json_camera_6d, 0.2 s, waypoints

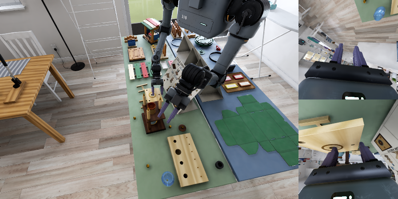R 71 -49 1163, 6 99 10, 97 -8 22, 66. L 66 75 588, -50 83 26, 83 54 -13, 34. Base. Camera 974, -3 -62 -78
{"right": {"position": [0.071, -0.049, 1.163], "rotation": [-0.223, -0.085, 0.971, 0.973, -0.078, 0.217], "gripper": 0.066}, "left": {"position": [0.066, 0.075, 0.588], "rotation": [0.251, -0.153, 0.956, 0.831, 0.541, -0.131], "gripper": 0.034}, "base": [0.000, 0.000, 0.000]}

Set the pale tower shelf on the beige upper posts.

{"right": {"position": [0.068, -0.078, 1.127], "rotation": [-0.221, -0.076, 0.972, 0.973, -0.090, 0.214], "gripper": 0.057}, "left": {"position": [0.066, 0.075, 0.587], "rotation": [0.251, -0.153, 0.956, 0.831, 0.541, -0.132], "gripper": 0.034}, "base": [0.000, 0.000, 0.000]}
